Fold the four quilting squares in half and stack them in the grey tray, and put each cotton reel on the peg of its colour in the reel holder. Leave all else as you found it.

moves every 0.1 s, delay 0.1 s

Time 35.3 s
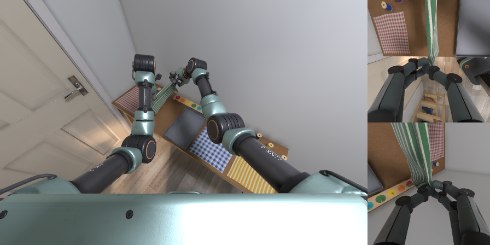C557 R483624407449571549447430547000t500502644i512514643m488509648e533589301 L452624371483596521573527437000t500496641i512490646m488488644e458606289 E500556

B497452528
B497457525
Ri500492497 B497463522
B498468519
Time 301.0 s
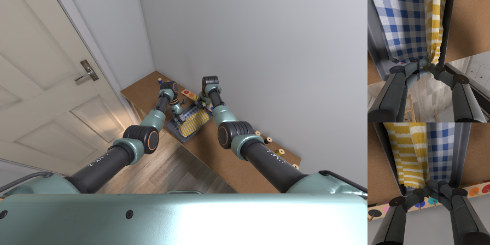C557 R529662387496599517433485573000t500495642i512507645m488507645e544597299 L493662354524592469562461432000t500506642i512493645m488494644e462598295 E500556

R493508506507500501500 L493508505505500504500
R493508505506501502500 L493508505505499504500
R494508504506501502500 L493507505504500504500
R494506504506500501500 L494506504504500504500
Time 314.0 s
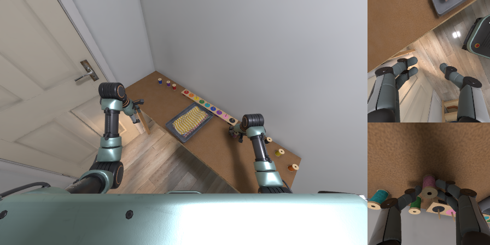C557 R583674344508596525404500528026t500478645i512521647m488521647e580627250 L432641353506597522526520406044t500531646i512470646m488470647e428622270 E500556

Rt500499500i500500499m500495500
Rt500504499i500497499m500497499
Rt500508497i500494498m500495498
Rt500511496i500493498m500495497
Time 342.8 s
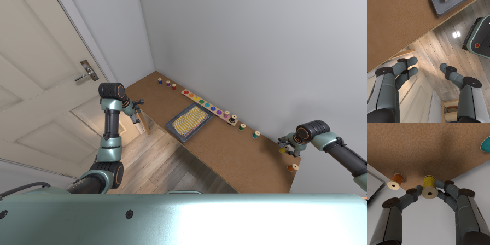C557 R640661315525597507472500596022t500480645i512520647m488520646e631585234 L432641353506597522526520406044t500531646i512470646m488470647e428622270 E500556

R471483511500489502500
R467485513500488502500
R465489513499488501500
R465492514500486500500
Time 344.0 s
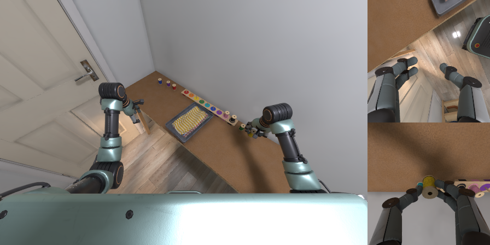C557 R594651334513597519419500558022t500480645i512520647m488520646e601618247 L432641352506597522526520406044t500531646i512470646m488470647e428622270 E500556

R459497519501482499500
R460497519501482500500
R462498519500482500500
R462499520500482500500
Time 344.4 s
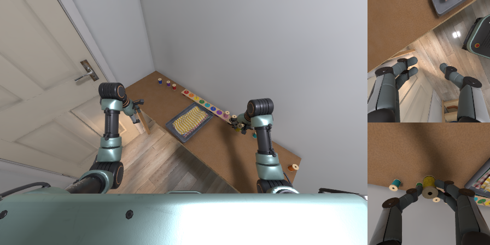C557 R576650342508597522406500534022t500480645i512520647m488520646e580626256 L433641352506597522526520406044t500531646i512470646m488470647e428622270 E500556

R464499520500483500500
R464499520501483500500
R465499520501484500500
R466499520500484500500
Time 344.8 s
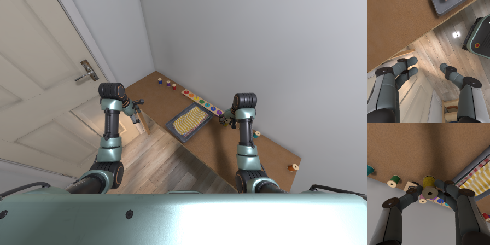C557 R560650351502597523400500509022t500480645i512520647m488520646e562626264 L433641352506597522526520406044t500531646i512470646m488470647e428622269 E500556

R469499518500485500500
R471500518501486500500
R471500518501486500500
R473499517500487500500
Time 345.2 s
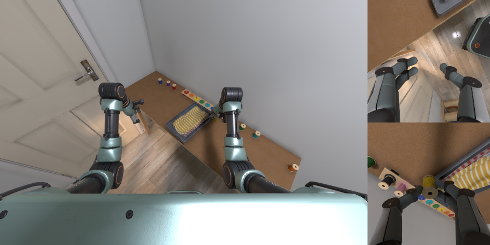C557 R546650360497597523401500486022t500480645i512520647m488520646e550622271 L433641352506597522526520406044t500531646i512470646m488470647e428622269 E500556

R475499516500488500500
R477500514500488500500
R479500513501489500500
R482499512501491501500
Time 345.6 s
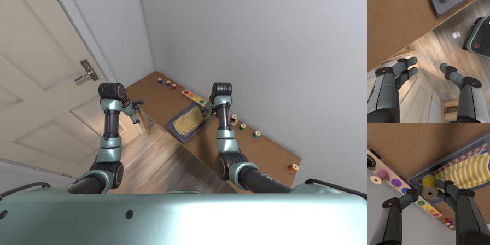C557 R535651367493597522405501468022t500480645i512520647m488520646e544617277 L433641352506597522526520406044t500531646i512470646m488470647e428622269 E500556

R484499511500492501500
R487500509500493500500
R489500507501495500500
R493499504501497500500
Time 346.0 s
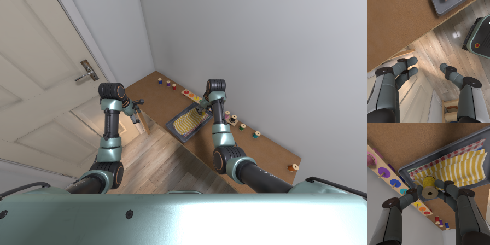C557 R529651372491597521410500457022t500480645i512520647m488520646e541613282 L433641352506597522526520406044t500531646i512470646m488470647e428622269 E500556

R497498501500498500500
hold
hold
hold
hold
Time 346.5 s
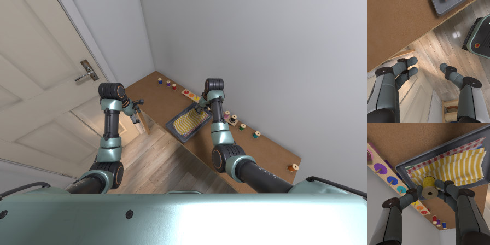C557 R527651373490597521411500455022t500480645i512520647m488520646e540612283 L433641352506597522526520406044t500531646i512470646m488470647e428622269 E500556

hold
R501500499
hold
R501499499
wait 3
B503504497
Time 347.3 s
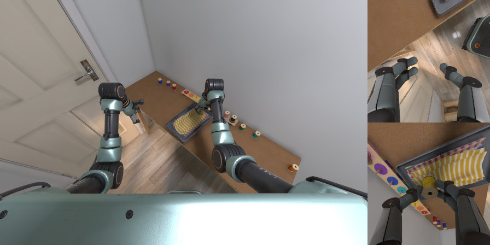C557 R527651373490597521411500455022t500480645i512520647m488520646e540612283 L433641352506597522526520406044t500531646i512470646m488470647e428622269 E500556

B508512491
B514521485
B520528479
B526535474
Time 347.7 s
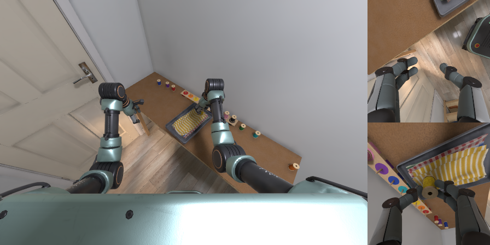C557 R527651373490597521411500455022t500480645i512520647m488520646e539612285 L432640353506597522526520406044t500531646i512470646m488470647e427622271 E500556

B530541469
B534547464
B537550461
B539553460
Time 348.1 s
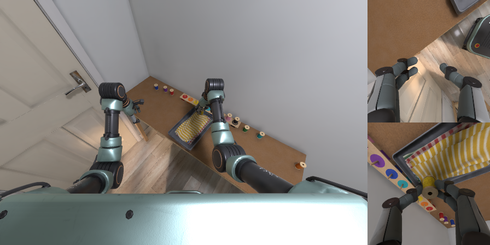C557 R527651373490597521411500455022t500480645i512520647m488520646e540612284 L432641353506597522526520406044t500531646i512470646m488470647e428622270 E500556

B540554459
B541555458
B540553459
B537550462
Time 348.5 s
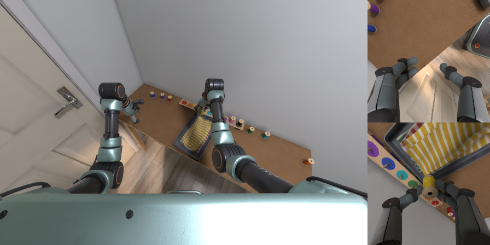C557 R527651373490597521411500455022t500480645i512520647m488520646e540612284 L433641352506597522526520406044t500531646i512470646m488470647e428622270 E500556

B534547464
B530542468
B526536472
B521529478
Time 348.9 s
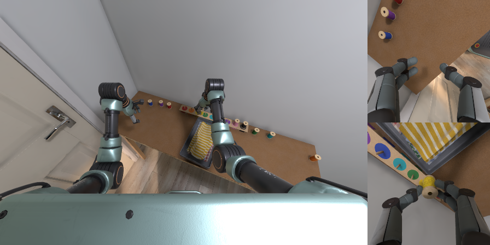C557 R528651372490597521411501455022t500480645i512520647m488520646e541612283 L433641352506597522526520406044t500531646i512470646m488470647e429622269 E500556

Rt500507498m500493498 B516521484
B510513490
hold
hold
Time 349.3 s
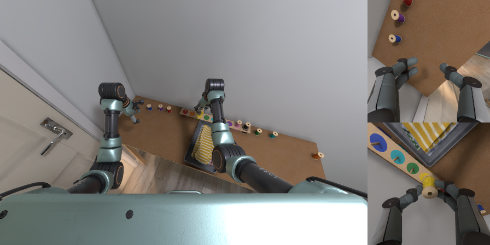C557 R528651372490597520411501455022t500480645i512519647m488520646e541612282 L433641352506597522526519406044t500531646i512470646m488470647e429622268 E500556

hold
hold
hold
hold
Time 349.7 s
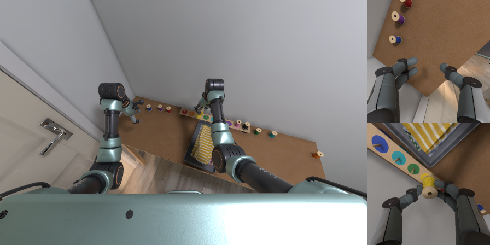C557 R527651373490597521411500455022t500480646i512519647m488519646e540612284 L432640352506597522526520406044t500531646i512470646m488470647e428622270 E500556

hold
hold
hold
hold
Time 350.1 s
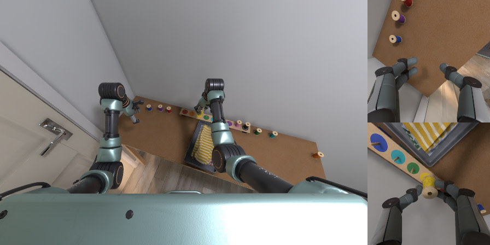C557 R527651373490597521411500455022t500480646i512519647m488519646e540612283 L433641352506597522526520406044t500531646i512470646m488470647e428622269 E500556

R500500504
R500502509
R500505514
R499508517
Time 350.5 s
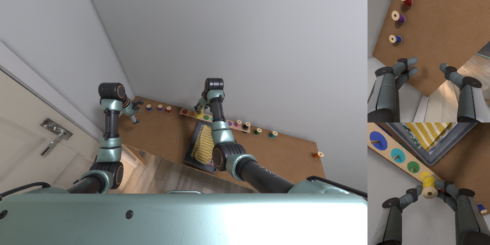C557 R527652375490597520411500455022t500480646i512519647m488519646e541611285 L433641352506597522526520406044t500531646i512470646m488470647e428622269 E500556

R499510515
R500511511t500509498i500492498
R500511507t500509497m500492497
R501508503
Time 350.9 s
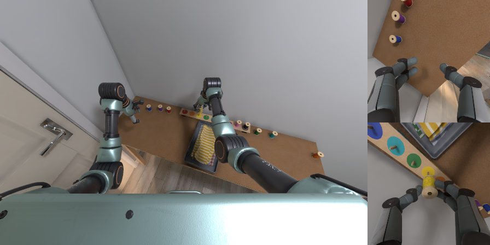C557 R527657381490597520411500455022t500480646i512519647m488519646e542606290 L433641352506597522526520406044t500531646i512470646m488470647e428622269 E500556

R501505500
hold
hold
hold
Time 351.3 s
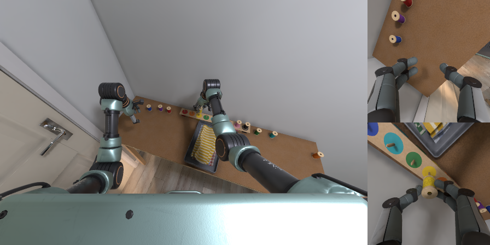C557 R527659383490597521411500455022t500480646i512519647m488519646e543606291 L433641352506597522526520406044t500531646i512470646m488470647e428622269 E500556

Rt500508498i500494498m500495499
R500501499
R499503499
R500504499m500494498
R500504499
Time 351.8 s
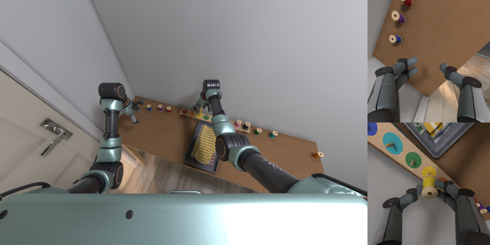C557 R526660383490597521411500455022t500480646i512519647m488519646e543606291 L433641352506597522526520406044t500531646i512470646m488470647e428622269 E500556

R500505498
R500505498
R501505499
R501504499
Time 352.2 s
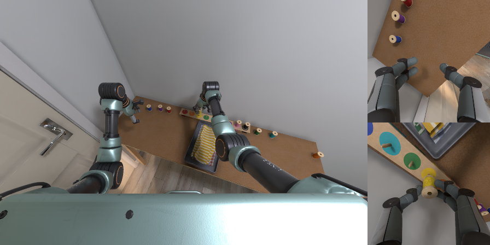C557 R526663383490597521411500455022t500480646i512519647m488519646e543606291 L433641352506597522526520406044t500531646i512470646m488470647e428622269 E500556

R501504499
R500504498
R500504499
R500505499
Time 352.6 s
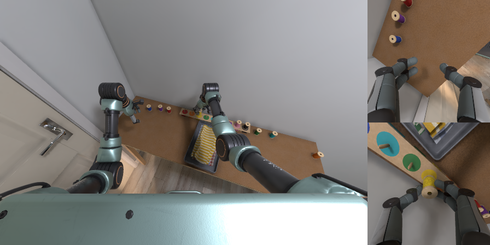C557 R526665383490597521411500455022t500480646i512519647m488519646e543606291 L433641352506597522526520406044t500531646i512470646m488470647e428622269 E500556

R501504499
R501504499
R500504498
R500504499
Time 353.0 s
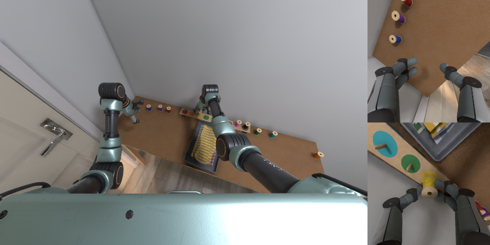C557 R526668383490597521411500455022t500480646i512519647m488519646e544606292 L433641352506597522526520406044t500531646i512470646m488470647e428622269 E500556

R500505499
R501504499
hold
Rt500509497i500493498m500493498
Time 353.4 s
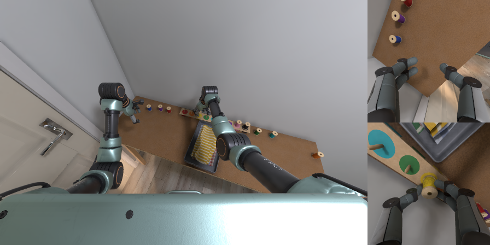C557 R526670383490597521411500455022t500480646i512519647m488519646e544605292 L433641352506597522526520406044t500531646i512470646m488470647e428622269 E500556

R501499498t500511496i500492498
hold
Ri500492497
R500499499t500510496
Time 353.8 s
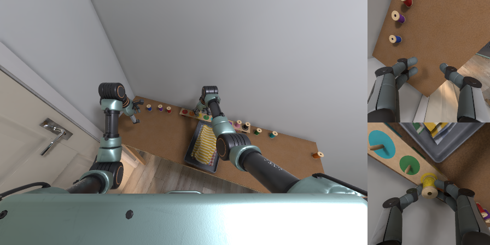C557 R526670383490597521411500455022t500480646i512519647m488519646e544606292 L433641352506597522526520406044t500531646i512470646m488470647e428622269 E500556

hold
hold
Rt500505499i500496499m500496499
R501499498t500500501i500500501m500500501
Rt500499500i500502500m500502500
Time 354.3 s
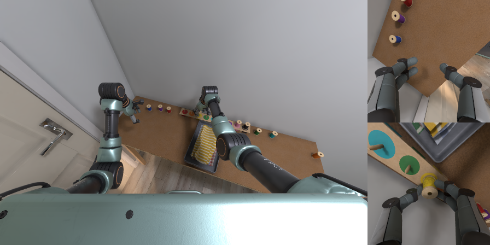C557 R526670383490597521411500455022t500480646i512519646m488519646e544605292 L433641352506597522526520406044t500531646i512470646m488470647e428622269 E500556

Rt500498500i500503500m500503500
Rt500497499i500504499m500504499
Rt500493500i500506500m500507500
R500499499m500505500
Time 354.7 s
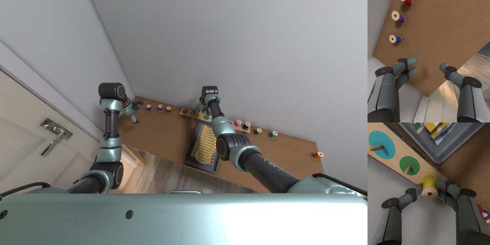C557 R526670383490597521411500455028t500478646i512522647m488522646e544606292 L433641352506597522526520406044t500531646i512470646m488470647e428622269 E500556

Rt500496500m500503500
hold
hold
R500495499
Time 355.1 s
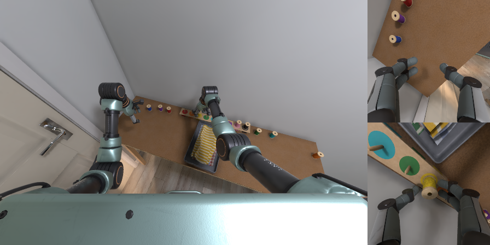C557 R526670383490597521411500455038t500472646i512527647m488527646e544606292 L433641352506597522526520406044t500531646i512470646m488470647e428622269 E500556

R500490499
R501486498
R501484498
R501484498
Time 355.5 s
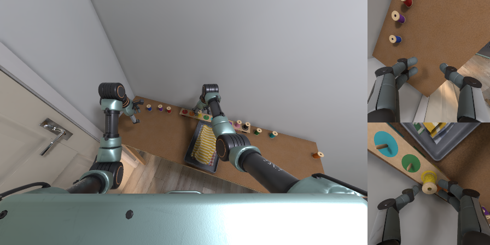C557 R526666383490597521411500455038t500472646i512527647m488527646e543606291 L433641352506597522526520406044t500531646i512470646m488470647e428622269 E500556

R501487498500501500500
R504490495500503500500
R509491490501504500500
R515492484501505501500
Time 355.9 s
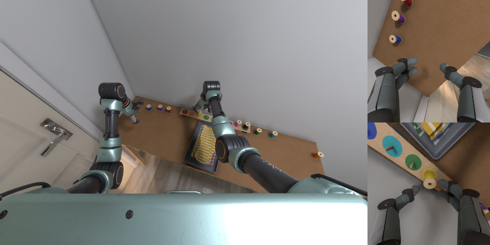C557 R528661381491597521409501458038t500472646i512527647m488527646e543607290 L433641352506597522526520406044t500531646i512470646m488470647e428622269 E500556

R520493479501506501500
R525494476501506501500
R528496476501507500500
R528497478501507500500
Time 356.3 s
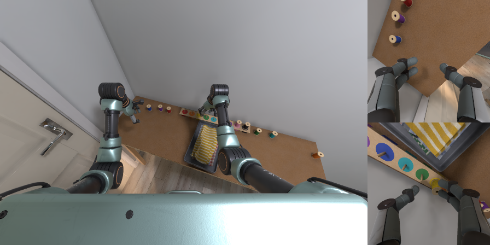C557 R538658372492597524405500467038t500472646i512527647m488527646e547617279 L433641352506597522526520406044t500531646i512470646m488470647e428622269 E500556

R528498480500508500500
R529499480500508500500
R529499481500508500500
R531499480500509500500
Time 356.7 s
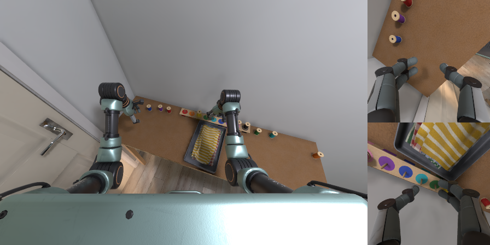C557 R549658364494596526403500477038t500472646i512527647m488527646e553621273 L433641352506597522526520406044t500531646i512470646m488470647e428622269 E500556

R532498480500509500500
R533498479499509500500
R535498480499510500500
R535499480500510500500
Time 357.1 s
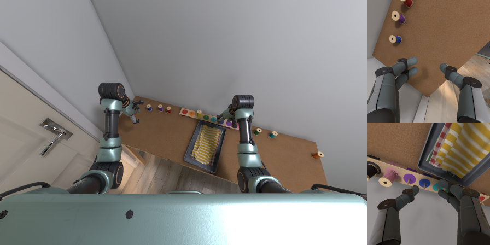C557 R563657356498597526400500491038t500472646i512527647m488527646e564625266 L433641352506597522526520406044t500531646i512470646m488470647e428622270 E500556

R537499479500510500500
R538499479500510500500
R540499479500510500500
R540499480500510500500
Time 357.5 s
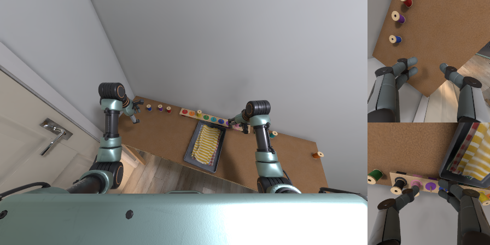C557 R580657348502597526400500507038t500472646i512527647m488527646e580625258 L433641352506597522526520406044t500531646i512470646m488470647e428622270 E500556

R539499481500510500500
R540499481500511500500
R539499482500511500500
R540498482500511500500
